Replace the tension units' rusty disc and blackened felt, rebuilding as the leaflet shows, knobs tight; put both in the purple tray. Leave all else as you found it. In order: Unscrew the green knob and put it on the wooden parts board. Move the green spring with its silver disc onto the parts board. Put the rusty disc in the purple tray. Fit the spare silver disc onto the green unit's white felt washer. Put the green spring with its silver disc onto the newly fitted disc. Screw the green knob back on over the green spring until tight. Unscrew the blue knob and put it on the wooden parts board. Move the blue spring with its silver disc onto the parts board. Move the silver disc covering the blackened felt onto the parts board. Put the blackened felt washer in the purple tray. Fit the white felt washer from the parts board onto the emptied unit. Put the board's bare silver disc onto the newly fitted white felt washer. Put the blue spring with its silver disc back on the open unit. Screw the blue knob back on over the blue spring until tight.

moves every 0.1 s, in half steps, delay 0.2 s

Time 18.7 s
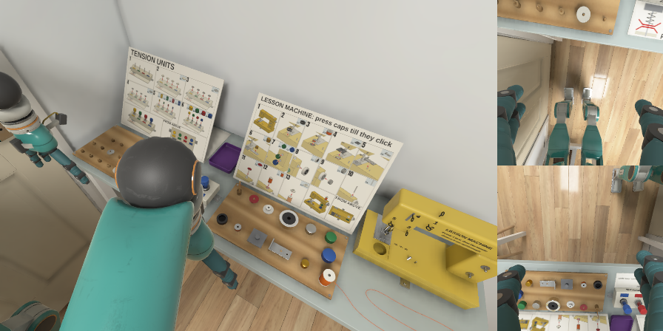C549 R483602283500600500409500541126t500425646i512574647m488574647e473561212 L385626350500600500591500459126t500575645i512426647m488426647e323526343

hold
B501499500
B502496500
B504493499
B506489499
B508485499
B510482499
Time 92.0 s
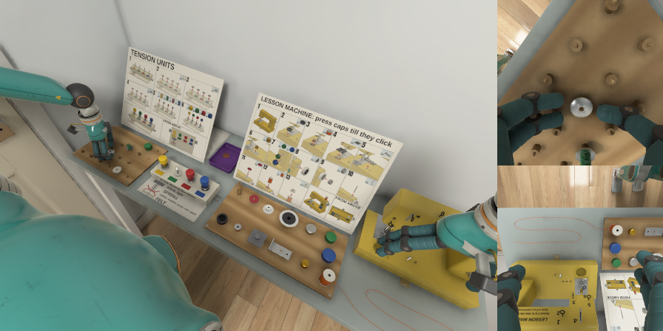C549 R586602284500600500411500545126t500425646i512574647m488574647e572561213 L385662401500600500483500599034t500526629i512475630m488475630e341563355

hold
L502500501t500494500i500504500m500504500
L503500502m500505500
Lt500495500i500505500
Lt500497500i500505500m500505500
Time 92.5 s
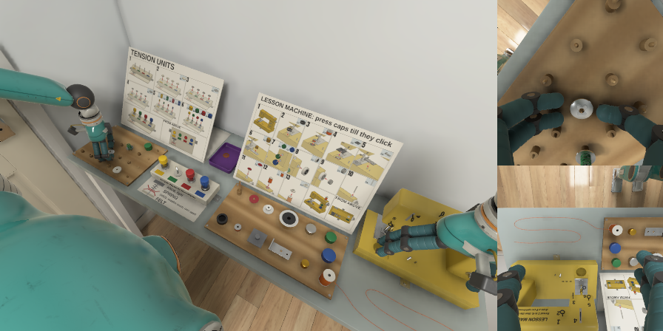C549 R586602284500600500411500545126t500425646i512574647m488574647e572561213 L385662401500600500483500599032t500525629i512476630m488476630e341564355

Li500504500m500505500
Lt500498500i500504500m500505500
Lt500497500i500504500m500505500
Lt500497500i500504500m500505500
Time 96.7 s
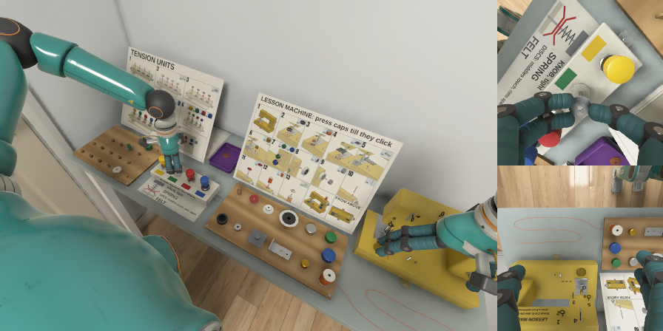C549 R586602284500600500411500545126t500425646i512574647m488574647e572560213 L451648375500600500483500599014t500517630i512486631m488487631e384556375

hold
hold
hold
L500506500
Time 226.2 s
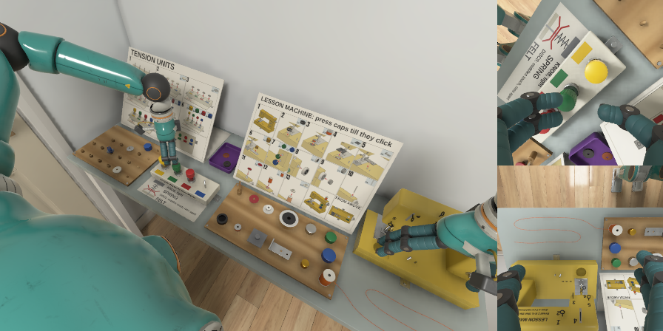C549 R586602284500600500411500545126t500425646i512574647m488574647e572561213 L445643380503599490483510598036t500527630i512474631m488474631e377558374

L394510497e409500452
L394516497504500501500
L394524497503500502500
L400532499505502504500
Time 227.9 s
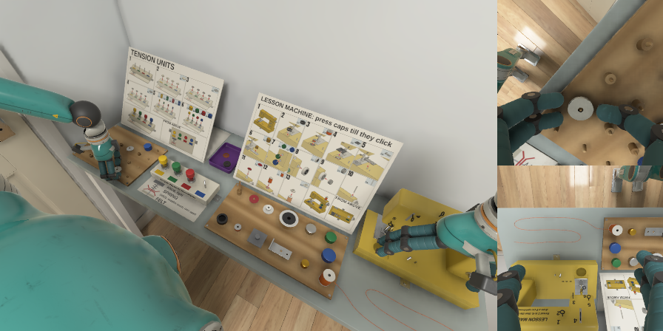C549 R586602284500600500411500545126t500425646i512574647m488574647e572561213 L398661380501600500483500599031t500524630i512476631m488476631e339564353

Li500505500m500505500
Lt500498500i500505500m500505500
Lt500497500i500505500m500505500
Lt500501500i500501500m500505500
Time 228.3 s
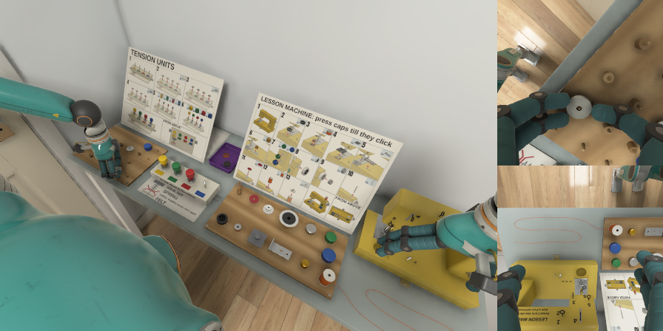C549 R586602284500600500411500545126t500425646i512574647m488574647e572561213 L398661380501600500483500599021t500520630i512482631m488482631e339564353

Lt500500499i500501499m500501499
Lt500498498i500502498
hold
Lt500497499i500503499m500502499
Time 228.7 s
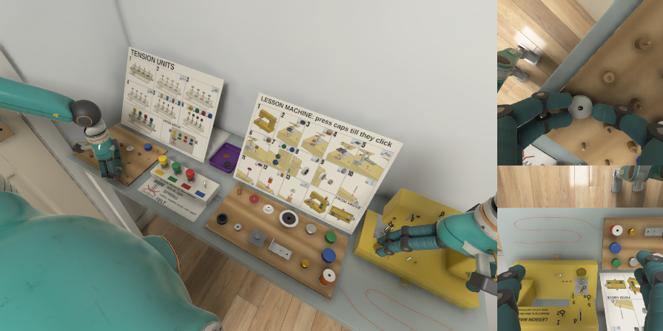C549 R586602284500600500411500545126t500425646i512574647m488574647e572561213 L398661380501600500483500599020t500521630i512484631m488484631e339564353

hold
hold
L500490500
L504478498
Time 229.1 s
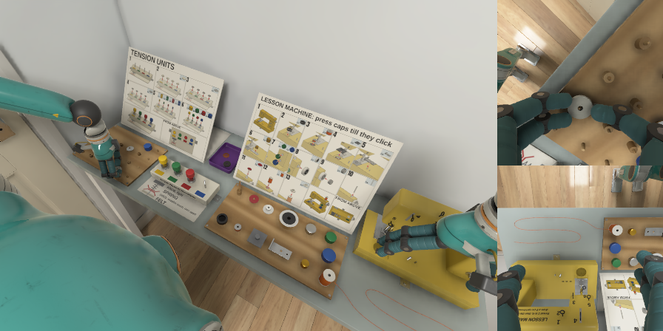C549 R586602284500600500411500545126t500425646i512574647m488574647e572561213 L398661380501600500483500599019t500520629i512484631m488484630e339564353

L516470495
L535466493
L561464487e538486530
L583466481
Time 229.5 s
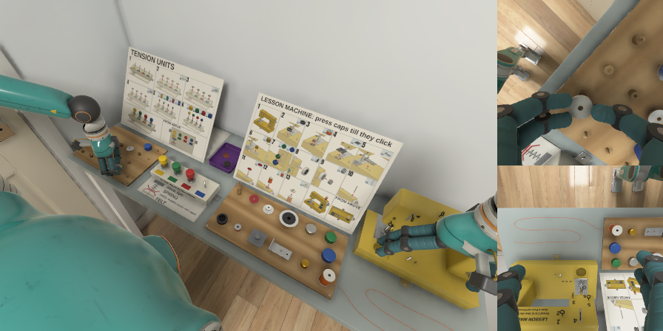C549 R586602284500600500411500545126t500425646i512574647m488574647e572561213 L401656379501600500483500599019t500520630i512484631m488484630e339563353

L598470477
L602476475
L602480475
L604482476
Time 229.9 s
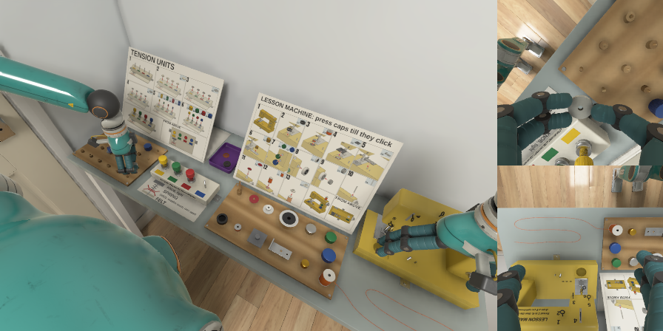C549 R586602284500600500411500545126t500425646i512574647m488574647e572561213 L419649375500600500483500599019t500520630i512484631m488484630e349560361

L606482476500500500500e606484542
L606484476e607480533
L605488475
L602492475
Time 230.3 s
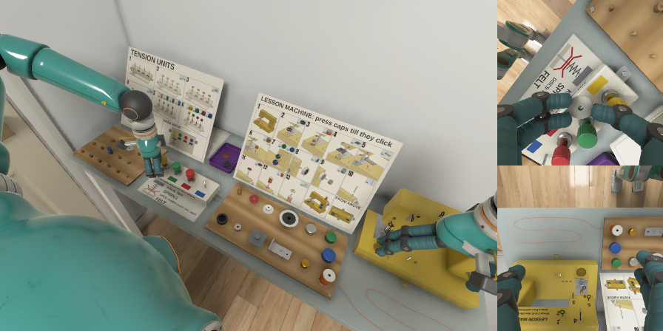C549 R586602284500600500411500545126t500425646i512574647m488574647e572561213 L442645369500600500483500599019t500520630i512484631m488484630e370557371

L601496477
L597500479
L580506481
L559510486
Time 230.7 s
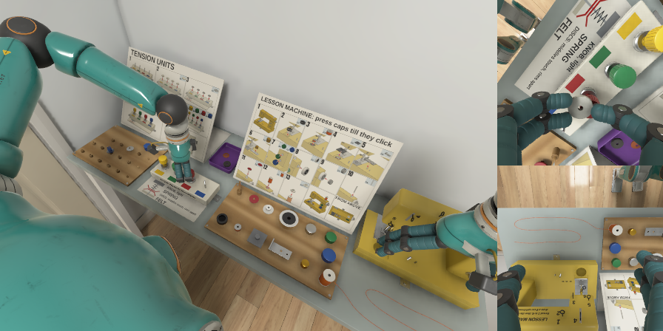C549 R586602284500600500411500545126t500425646i512574647m488574647e572561213 L464644364500600500483500599019t500520630i512484631m488484630e393556376

L536516491e542502496
L515518496e524504498
L506512499e507504500
Le499504502
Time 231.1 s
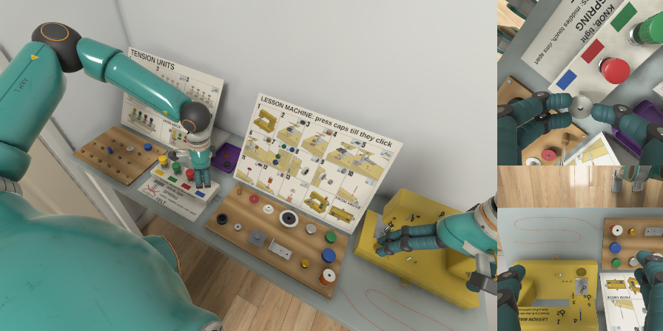C549 R586602284500600500411500545126t500425646i512574647m488574647e572561213 L475646361500600500483500599019t500520630i512484631m488484630e407558376

L499498502
hold
hold
hold
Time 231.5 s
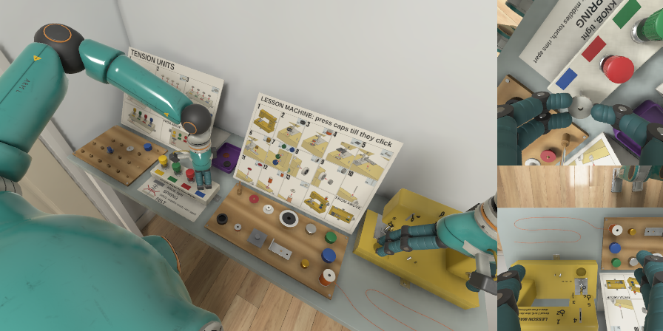C549 R586602284500600500411500545126t500425646i512574647m488574647e572561213 L475647361500600500483500599019t500520630i512484631m488484630e408558376

hold
L502502501
L502506501
L500510500
L500510500
L500508500
hold
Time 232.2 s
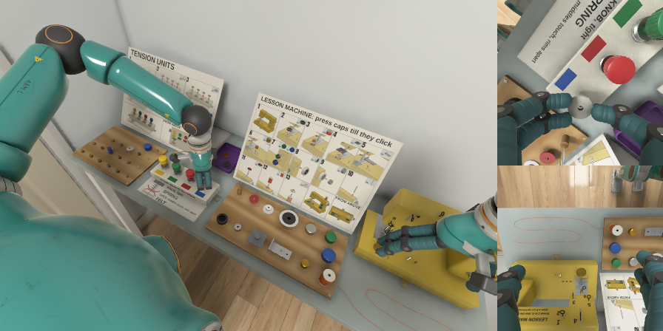C549 R586602284500600500411500545126t500425646i512574647m488574647e572561213 L475649361500600500483500599019t500520630i512484631m488484630e408559376

L500502500
hold
hold
L500506500
L500512500
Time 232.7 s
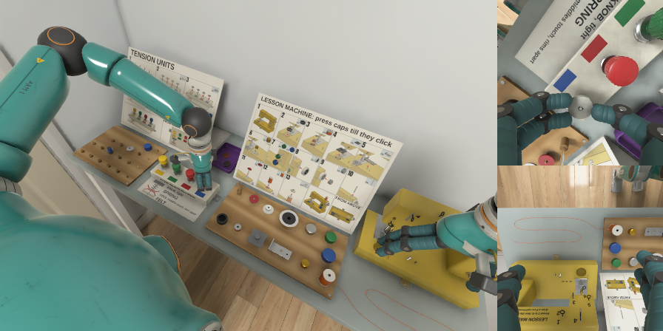C549 R586602284500600500411500545126t500425646i512574647m488574647e572561213 L475650361500600500483500599019t500520630i512484631m488484630e409559376

L500518500
L500522500
L500522500
L500522500
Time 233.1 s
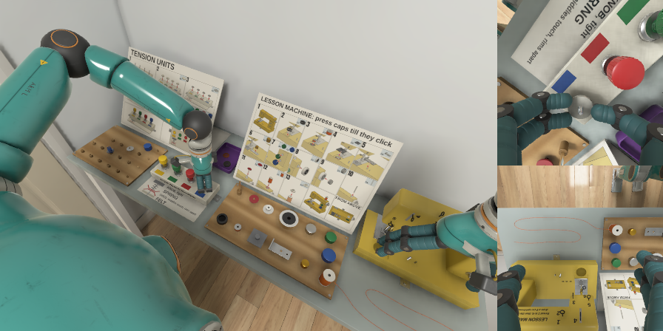C549 R586602284500600500411500545126t500425646i512574647m488574647e572561213 L476653361500600500483500599019t500520630i512484631m488484630e409561377

L500518500
L500516500
hold
hold
